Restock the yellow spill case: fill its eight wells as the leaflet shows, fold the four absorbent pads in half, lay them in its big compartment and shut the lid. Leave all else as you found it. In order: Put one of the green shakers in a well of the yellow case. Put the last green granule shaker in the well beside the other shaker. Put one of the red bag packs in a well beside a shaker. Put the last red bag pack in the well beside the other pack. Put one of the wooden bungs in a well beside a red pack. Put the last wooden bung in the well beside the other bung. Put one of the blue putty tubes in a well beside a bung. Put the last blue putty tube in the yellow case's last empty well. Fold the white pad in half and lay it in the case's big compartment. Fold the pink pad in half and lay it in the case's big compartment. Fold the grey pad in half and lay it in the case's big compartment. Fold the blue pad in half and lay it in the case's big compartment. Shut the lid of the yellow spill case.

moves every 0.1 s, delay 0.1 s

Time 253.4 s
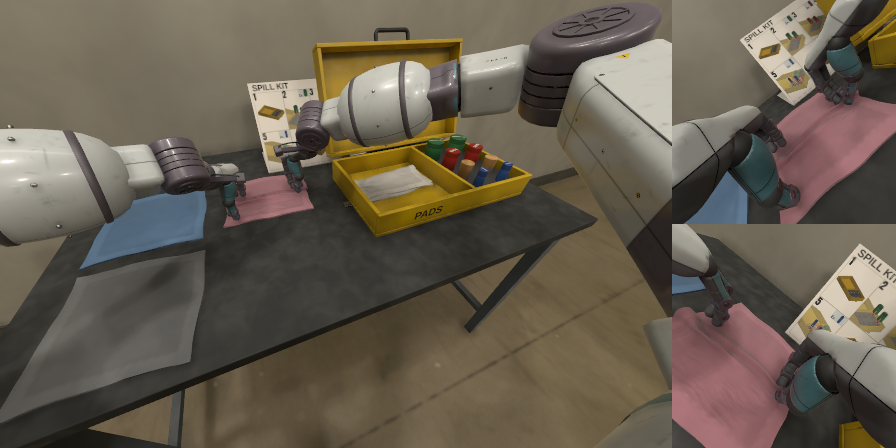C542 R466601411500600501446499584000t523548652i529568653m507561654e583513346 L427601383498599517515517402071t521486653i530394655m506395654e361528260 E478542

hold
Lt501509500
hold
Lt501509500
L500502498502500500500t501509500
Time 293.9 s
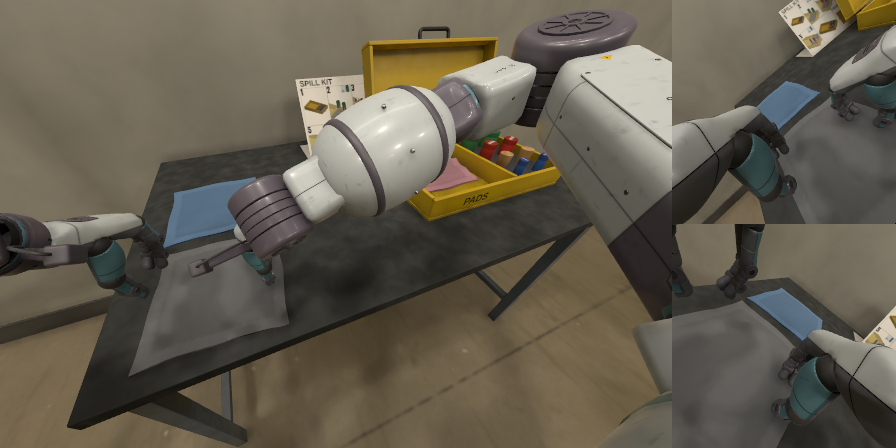C542 R459601328499600501447499585034t521529654i529584655m505581654e577514347 L416586310500600502513502401039t521472653i530412655m506412654e339533198 E478542

Rm500495500
Rm500494500
R500504500i501500500m500494500
Rm500493499
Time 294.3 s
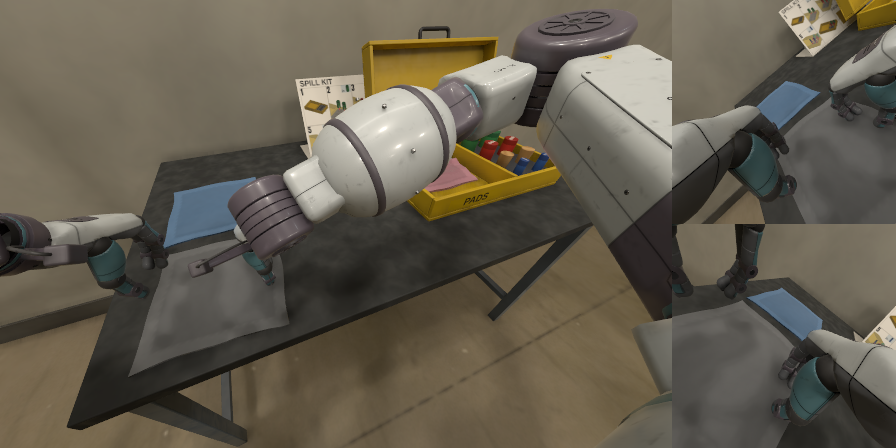C542 R459601327499600501447499585031t521529653i530584654m505576655e577514347 L416586310500600502513502401039t521472653i530412655m506412654e339533198 E478542

Rt501509498i500496499m501496498
R501503499t502523495i499488497m501492496
R501503499t504535490i499480494m501489495
R500503500t504533489i500480494m500490496
Rt502521492i500486496m500491497
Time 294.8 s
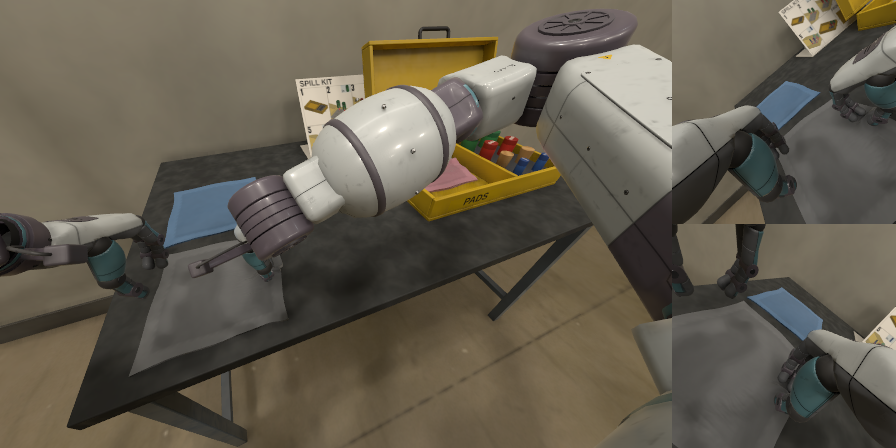C542 R459601327499600501447499585003t522547650i529573652m506569652e577514347 L416586310500600502513502401039t521472653i530412655m506412654e339533198 E478542

R500502500t502519492i500487496
Rt502520492i499487495m501491497
R500503500t502522491i500485495m501490497
hold
Rt502523491i500484494m501489496
Rt502524490i499483493
